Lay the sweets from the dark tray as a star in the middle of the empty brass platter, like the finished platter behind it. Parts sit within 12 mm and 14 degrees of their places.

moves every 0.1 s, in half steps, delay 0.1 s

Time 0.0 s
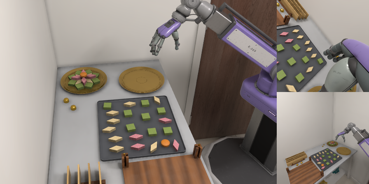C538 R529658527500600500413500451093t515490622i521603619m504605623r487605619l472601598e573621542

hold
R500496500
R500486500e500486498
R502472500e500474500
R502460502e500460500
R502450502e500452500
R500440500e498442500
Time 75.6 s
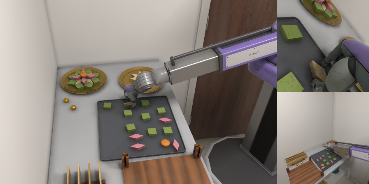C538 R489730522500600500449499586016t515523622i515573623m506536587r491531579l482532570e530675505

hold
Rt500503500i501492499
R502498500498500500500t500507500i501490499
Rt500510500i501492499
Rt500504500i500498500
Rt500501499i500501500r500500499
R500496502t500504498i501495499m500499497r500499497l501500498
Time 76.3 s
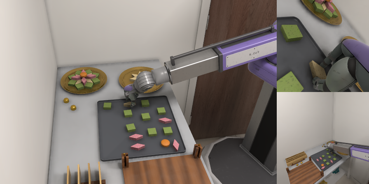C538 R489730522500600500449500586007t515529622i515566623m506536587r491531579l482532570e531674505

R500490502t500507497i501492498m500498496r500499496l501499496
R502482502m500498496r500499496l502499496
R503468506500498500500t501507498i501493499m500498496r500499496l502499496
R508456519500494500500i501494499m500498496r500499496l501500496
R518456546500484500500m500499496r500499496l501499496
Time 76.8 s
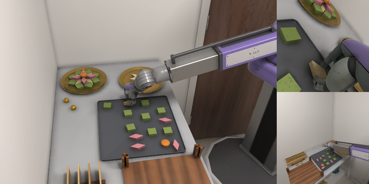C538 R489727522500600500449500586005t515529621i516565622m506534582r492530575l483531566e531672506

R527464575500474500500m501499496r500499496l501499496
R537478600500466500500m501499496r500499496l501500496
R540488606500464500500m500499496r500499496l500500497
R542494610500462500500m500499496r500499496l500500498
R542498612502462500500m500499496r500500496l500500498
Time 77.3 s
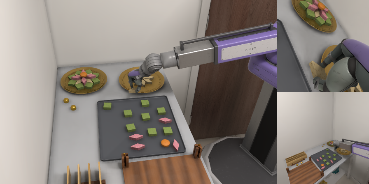C538 R497720543500600500429501570004t515529621i516564622m507533576r492528569l484531559e545665531

R540500610502462502500
R540500610500462502500m500500497r500500497
R540500610500462500500
R540504610500462500500
R537508600502466500500
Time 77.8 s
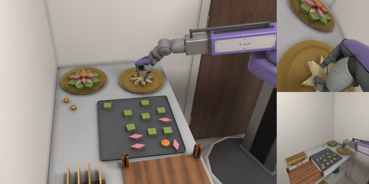C538 R506720571500600499410500543004t515529621i516564622m507532571r492528565l483531557e558665561

R532512587502470500500
R524512565502478500500
R518512546500484500500
R510506525
hold
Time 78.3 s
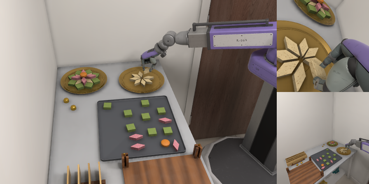C538 R513723588500600500403500523004t515529621i516564622m507532571r492528565l483531557e564667577

R502500500
hold
R500500498500498500500
R500498498
hold
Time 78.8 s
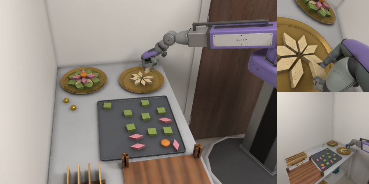C538 R513723589500600500403500523004t515529621i516564622m507532571r492528565l483531557e564668577

hold
hold
hold
R500500498
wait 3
R500504500
R500510500
R500520500
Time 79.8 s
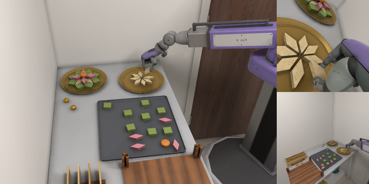C538 R513724588500600500403500522004t515529621i516564622m507532571r492528565l483531557e564669577

R500524500
R502524500
R502520500
Rt502506499m500500499r500501498
hold
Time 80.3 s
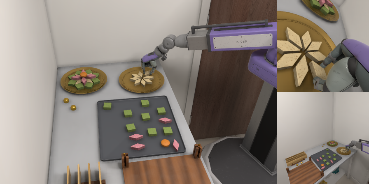C538 R513730589500600500403500522004t515529621i516564622m507532571r492528565l483531557e563673577

hold
Rt500505499i500495499
Rt500502500i500498500r500500499
Rt499500500i500501500r500499500
Rt500499500
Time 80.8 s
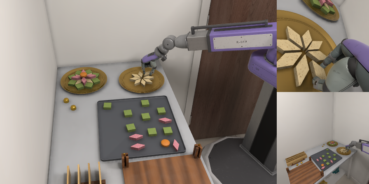C538 R513730589500600500403500522005t516529622i515565622m507532570r492529565l483531556e563673577

Ri500501500
R500500500500504500500t500499500
R504500504500516500500t500498500i500502500r500501500
R507498507500528500500
R509498509500536500500m500500501l500500501
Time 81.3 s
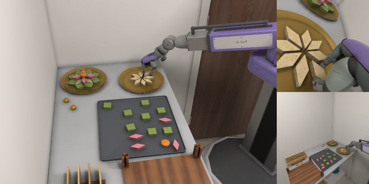C538 R513730589500600500404500526007t516527622i515567623m507532570r492528565l483531557e563673577

R509498511502538500500t500497500i500502500m500500503r499500503l500500505
R509500513502538500500i500502500r499501506l500500506
R507498511500534500500i500503500m499502510r499501506l500500504
R505498507500522500500t499499500m500502507r500501506l499501508
R502498502i499502500m500501505r500502506
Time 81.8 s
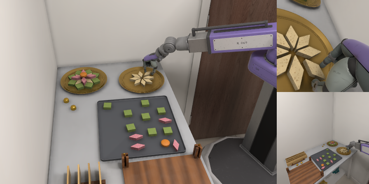C538 R515729592499600500417500556013t516523622i516570623m507533577r492529572l483530562e563673572

Ri499502500m500501503r500501503
Rm500501503r500501503
Rm500501503l500501502
Rt500504500i500495500m499502506l500501503
Rt500505500i500494500
Rt500505500i501494500
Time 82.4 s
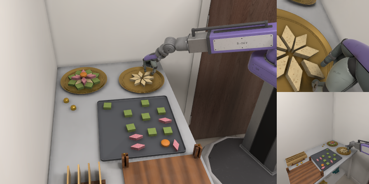C538 R515730592500600500418500558013t515525622i515570623m506535585r492531578l482532570e563673571

Rt500504500i501495500
Rt500500499i500499500
Rt500505499i500494499m500500498r500500498l501500499
Rt500501500i500499500m501500500r499500500l500500501
Ri500498500l500500501
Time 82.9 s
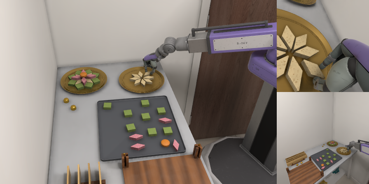C538 R515729592500600500418500558004t515530621i516563622m506536586r492531578l482532570e563673571

R498500496t500505499i501495499m500499499r500500498l500500499
R495500491t500501500i500501500m499500500r500500499l501501500
R491500485
R488498481m500501501r500500501
R488498479t500502499l500500501
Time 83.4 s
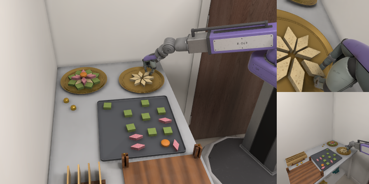C538 R514730590500600500418500558003t515532622i516563622m506536586r491531578l482532570e562673569

R490498483t501507498i501496499m501499497r500499496l501499498
R493500489t501508498i501494499m500498496l501499496
Rt500505499i500496500m500498496l502499496
Rm500498496r500499496l502500496
R500498498t500504499i500495499m500498496r500499496l502500496
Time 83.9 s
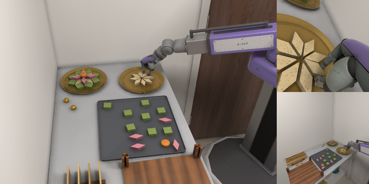C538 R512730587500600500418500558000t515535621i516563622m506535583r492530575l483531566e560673567

Rt501506499i501494499m500499496r500499496l501499496
Rt500504499i500496499l501500498
Rt500501500i500499500m500500501r500500501l500500501
Rt500499500i500501500m500501503r500501502l500500502
Ri500501500
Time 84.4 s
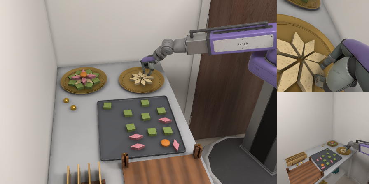C538 R512730587500600500418500558000t515534622i516563622m506534581r492530573l483531563e560673567

R502498500t500499499i500501500l500500502
R502488502t500499499i500501500
R504474502t500497500i499503501
R503460488500496498500t500493501i499507501m500500501r500500501l500501502
R503456466500488498500t500489501i499509501m500501503r500500502
R500464436500476500500t500487501i500511500r500501503l500500504
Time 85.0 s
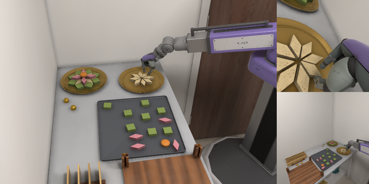C538 R512724586500600500417500556007t515529621i515568623m506534582r492530574l483531565e561667566

R498474411500468500500m500501503l500500504
R498486395500462500500m500501503r500501502
R498494389498460500500m500501502
R499498385498458500500l500501502
R497500385498460500500
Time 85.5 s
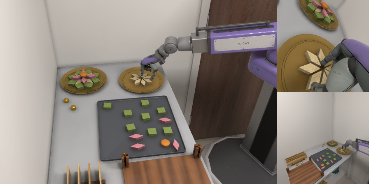C538 R512720562500600500405500530024t515518622i515578623m506536587r492532578l483531569e564664552

R497500385498460500500
R498502387498460500500l500501501
R498504395498462502500
R498506409498466502500
R499508430498474500500l500500501
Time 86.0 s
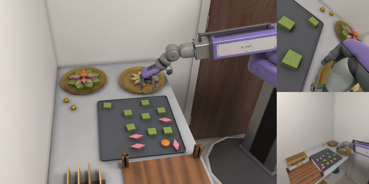C538 R511720537500600501400500500024t515517622i515578623m506536587r492532578l482532570e563665540

R499506450498480500500
R500504474
R501500490
hold
hold
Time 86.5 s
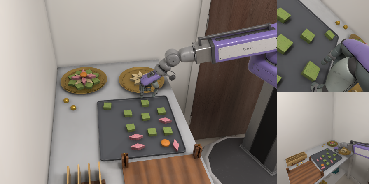C538 R511721526500600500401500486024t515517622i515578623m506536587r492532578l482532570e562666534

R500500502
hold
hold
R500500502
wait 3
R500500500
R491512493
R483526484
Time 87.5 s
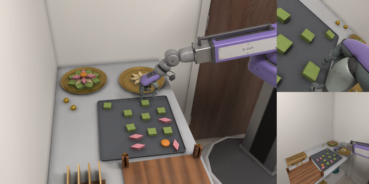C538 R510722526500600500401500486024t515517622i515578623m506536587r492532578l482532570e561667534

R485534487
R493532493
R500526500
R502518500
R502510500
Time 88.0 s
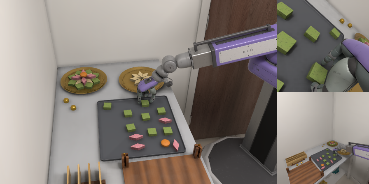C538 R508730524500600500401500486024t515517622i515578623m506536587r492532578l482532570e559673533

hold
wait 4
R502496500
hold
hold
hold
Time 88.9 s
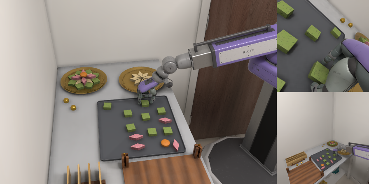C538 R508730524500600500401500486024t515517622i515578623m506536587r492532578l482532570e559673533

hold
R500500500t500502500i500505500
Rt500506500i500501500
Rt500509500i500497500
Rt500510500i500493500
Rt500504500
Rt500503500i500495500
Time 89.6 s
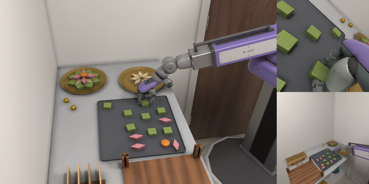C538 R508730524500600500401500486015t515526622i515576623m506536587r492532578l482532570e559673533

R502492500t500502498i500490499
R500482502t501508497i501486498m500498496r500499496l501500497
R499466506500498500500t501510497l502499496
R494454518500494500500i501490499m500498496r500499496
R486454543500484500500t501510498m500498496r500499496l501499496
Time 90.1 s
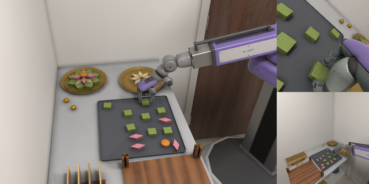C538 R508727524500600500401500485013t515524622i515571623m506535584r492531576l483532568e559671533

R477464572500474500500m500498496r500499496l501499496
R469480596500466500500m500499496r500499496l501499496
R468492605500464500500m500499496r500499496l501500496
R469504600500466500500t501510497m500499496r500499496l501500497
R472512588500470500500m500499496r500499496l501500497
